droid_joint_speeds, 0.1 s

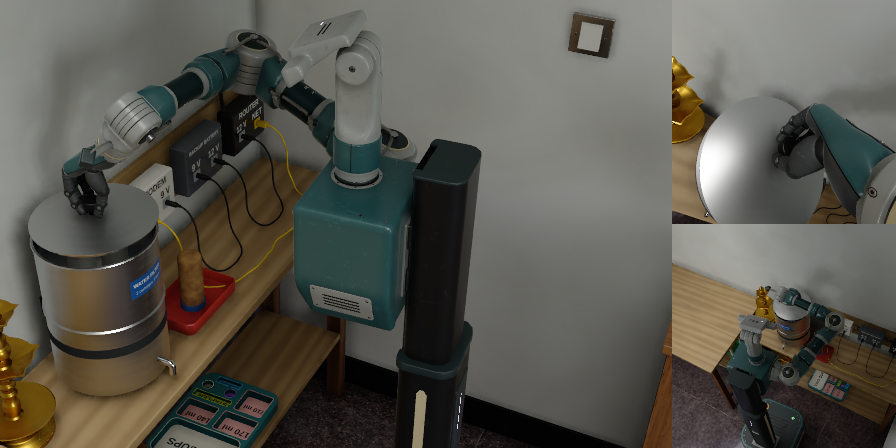R joints 105 23 -88 106 -111 92 -94, 532 44 356, 0 0 -100, 100 -8 0, 17, tips 15 30 124, 21 61 125, 4 64 125, -13 58 122, -28 59 109. Torso joints 641. Base. Camera -392 1258 1331, 29 -77 -56, -93 -36 1

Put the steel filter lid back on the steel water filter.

[-0.08, -0.03, -0.06, 0.04, -0.09, -0.04, 0.09, 0.97, 0.000, 0.000, 0.000, 0.000, 0.000, 0.000, 0.000, 0.000, 0.000, 0.000, 0.000, 0.000, 0.000, 0.000, 0.000, 0.000, 0.000, 0.000, 0.00]
